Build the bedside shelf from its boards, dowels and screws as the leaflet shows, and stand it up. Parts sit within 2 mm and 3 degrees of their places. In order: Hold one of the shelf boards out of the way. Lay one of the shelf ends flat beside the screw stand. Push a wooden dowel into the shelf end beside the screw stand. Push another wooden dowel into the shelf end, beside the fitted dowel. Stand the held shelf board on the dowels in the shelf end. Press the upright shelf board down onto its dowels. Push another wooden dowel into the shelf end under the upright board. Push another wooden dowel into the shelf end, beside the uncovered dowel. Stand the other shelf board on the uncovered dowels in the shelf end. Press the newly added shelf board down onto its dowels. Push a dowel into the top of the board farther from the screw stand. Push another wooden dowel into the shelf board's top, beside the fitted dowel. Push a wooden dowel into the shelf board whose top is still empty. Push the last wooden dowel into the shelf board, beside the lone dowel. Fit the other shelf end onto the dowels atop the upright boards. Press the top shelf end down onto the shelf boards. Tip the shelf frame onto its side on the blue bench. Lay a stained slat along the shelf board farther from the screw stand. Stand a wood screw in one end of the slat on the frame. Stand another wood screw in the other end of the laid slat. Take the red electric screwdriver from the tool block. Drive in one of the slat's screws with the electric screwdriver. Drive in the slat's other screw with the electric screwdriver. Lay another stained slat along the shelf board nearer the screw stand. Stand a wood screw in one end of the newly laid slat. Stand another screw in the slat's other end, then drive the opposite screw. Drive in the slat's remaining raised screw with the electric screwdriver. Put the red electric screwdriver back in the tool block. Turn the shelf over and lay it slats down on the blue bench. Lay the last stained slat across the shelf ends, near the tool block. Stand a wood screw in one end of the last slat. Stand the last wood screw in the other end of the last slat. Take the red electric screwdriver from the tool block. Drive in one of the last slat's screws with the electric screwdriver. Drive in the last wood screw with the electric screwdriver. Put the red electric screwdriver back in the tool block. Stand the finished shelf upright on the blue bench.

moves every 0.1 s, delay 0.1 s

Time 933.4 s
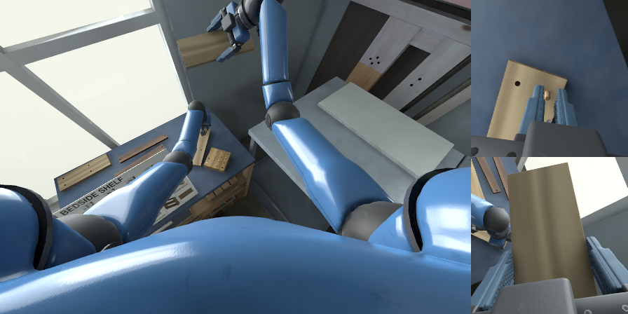C562 R482579405428566522469441574089e537593332 L455695403500597526600500500016e451626309 E498562

hold
hold
hold
L499500499
L500503499
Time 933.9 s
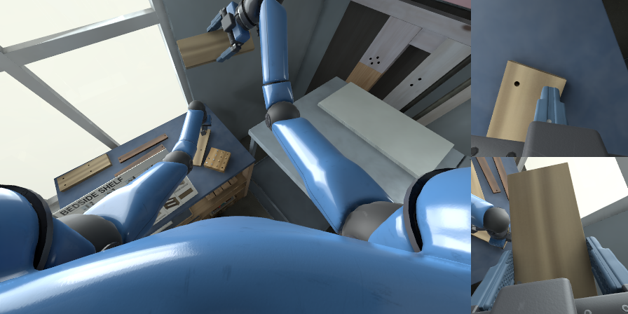C562 R482579405428566522469441574089e537593332 L455695403500597526600500500000e451626309 E498562

L500506500
L500508501
L500509501
L499514500
L499516500
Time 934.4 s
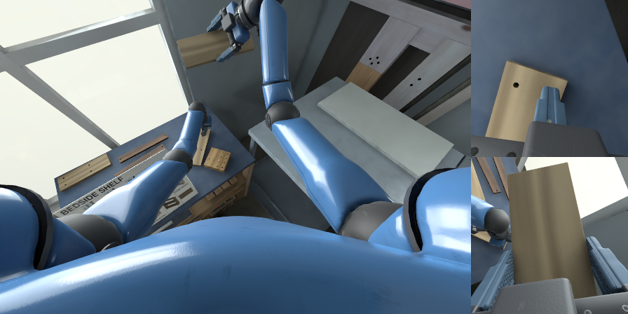C562 R482579405428566523469441574089e537593333 L455697404500597526600500500000e451625311 E498562

L499515500
hold
hold
L499504499
L500495498499500499518
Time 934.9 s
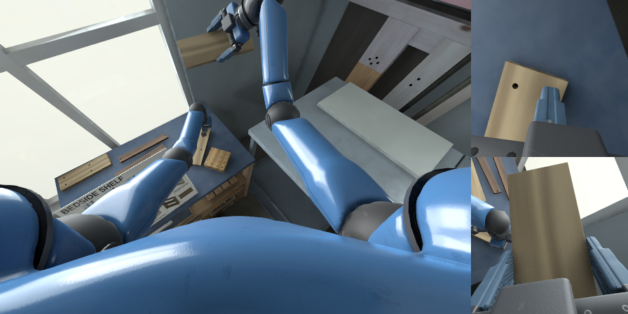C562 R482579405428566523469441574089e536593334 L455698405499596526600501500000e450624313 E498562

L503485494499501499500
L507477488500502500500
L515483472501504500500
L522491459501507500500
L525496454500508501500
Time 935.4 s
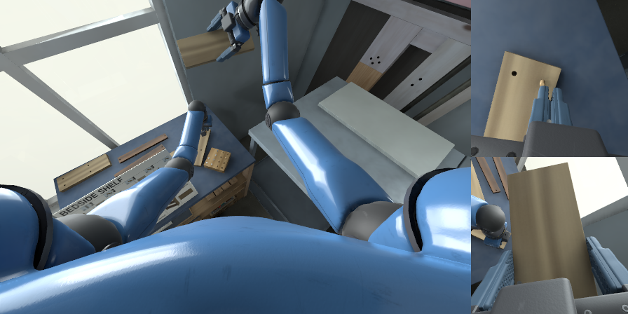C562 R482579405428566522469441574089e537593332 L459691397501597526600500497012e452632302 E498562

L525496455499507500500
L524497456499507500500
L523496456500507500500
L523496455500507500500
L523496455499507500500
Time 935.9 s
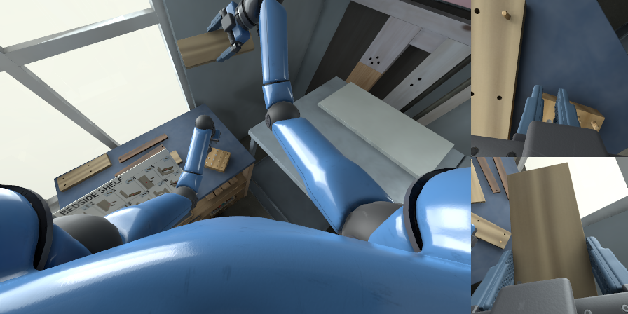C562 R482579405428566522469441574089e537593332 L472689372504597526599500483018e454645280 E498562

L522496458499506500500
L521497462500506500500
L519498467500506500500
L515499474499504499500
L509500485499502499500
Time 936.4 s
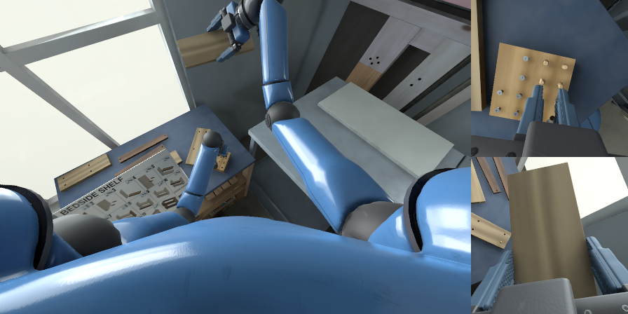C562 R482579405428566522469441574089e537593333 L483687351507597525596501471018e453651264 E498562

L503500495500501500500
hold
hold
L500508500
L500516500
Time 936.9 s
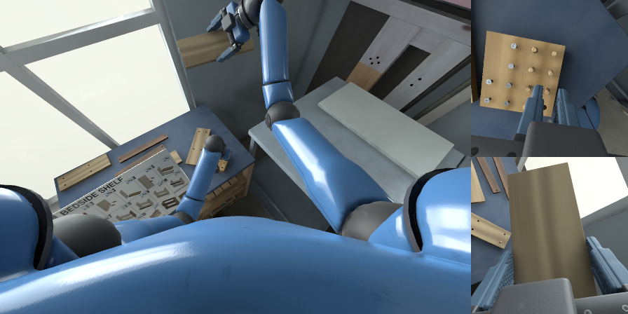C562 R482579405428566522469441574089e537593332 L486687347508597525595500469018e453651261 E498562

L499517499
L499515499
L500512500
L500509500
L500505499
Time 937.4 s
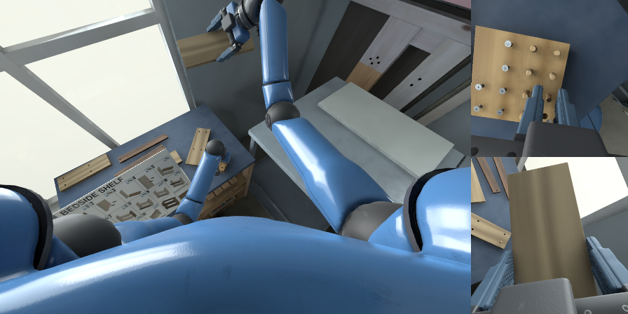C562 R482579405428566522469441574089e537593332 L485696347508597524595500469018e453651259 E498562

hold
hold
L500499500500501500482
hold
hold
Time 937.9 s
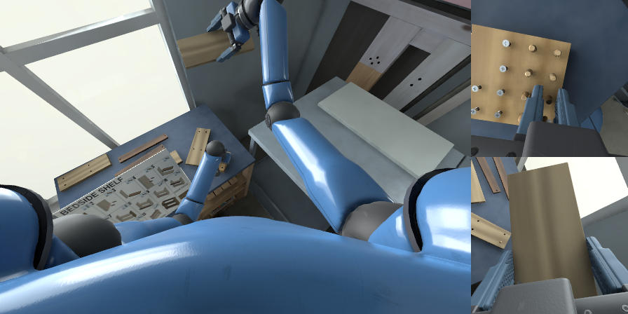C562 R482579405428566522469441574089e537593332 L485697347508597524595500469018e452651259 E498562

hold
hold
hold
L500498499
L500490499
L500482499
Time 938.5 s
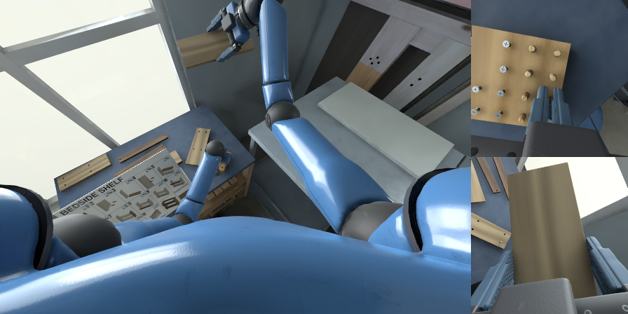C562 R482579405428566522469441574089e537593332 L485697347508597524595500469006e452651259 E498562

L500478500
L501479500
L500487500
L500495500
hold
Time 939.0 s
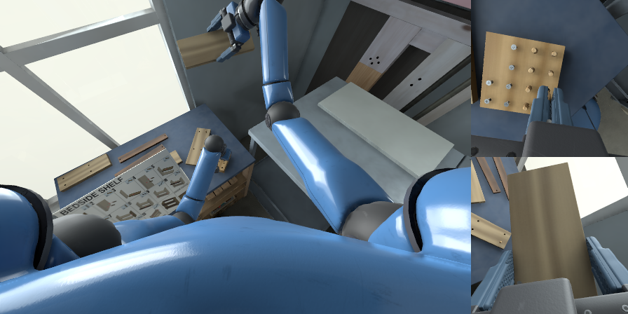C562 R482579405428566522469441574089e537593332 L485687347508597525595500469006e453651261 E498562

L500500499
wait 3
L500500499
hold
hold
L492498513500496499500
L484497528501493499500
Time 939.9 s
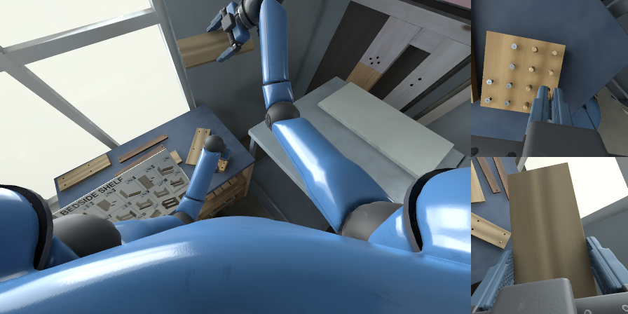C562 R482579405428566522469441574089e537593332 L485687347508597524595500469006e453651261 E498562

L479496536502491499500
L476495539502490499500
L473494541502490499500
L472493541502491499500
L471492541502491498500
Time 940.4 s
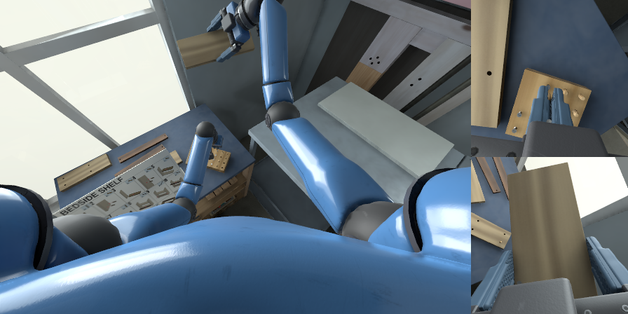C562 R482579405428566522469441574089e537593332 L473685367506596528599498485006e453647274 E498562

L471492541501492498500
L473493543501494499500
L475495544501495500500
L479499543500497500500
L483505541499499500500
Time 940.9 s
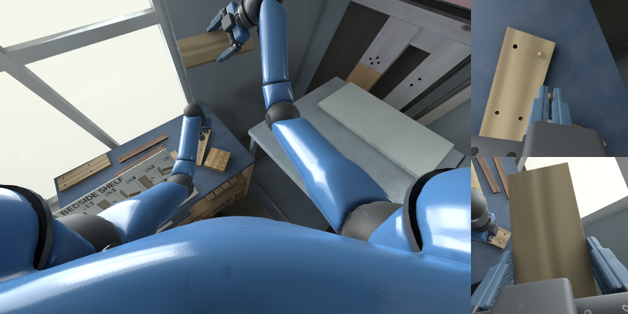C562 R482579405428566522469441574089e537593332 L458682391505595530600496499006e450638294 E498562

L483516530498501501500
L481525517498501503500
L478524505498500503500
L478518499499499503500
L486510498
